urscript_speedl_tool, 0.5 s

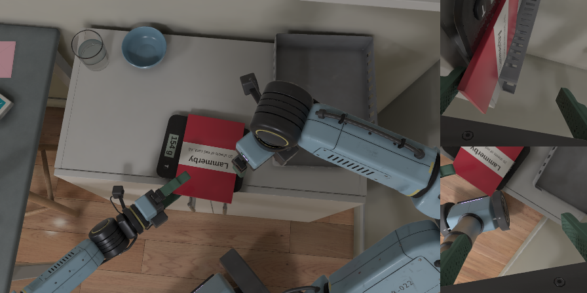R 80 753 177, 0 100 0, 78 0 63, 110. L -91 1019 156, 77 16 61, 12 -99 10, 110. Camera 1084, 0 97 24, 100 0 0

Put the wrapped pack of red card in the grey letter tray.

speedl(in_tool([0.031, -0.032, 0.067, 0.20, 0.02, -0.09]), a=5) # right
rq_move(0) # right
speedl(in_tool([0.000, -0.005, -0.036, 0.00, 0.00, 0.00]), a=5) # left
rq_move(0) # left
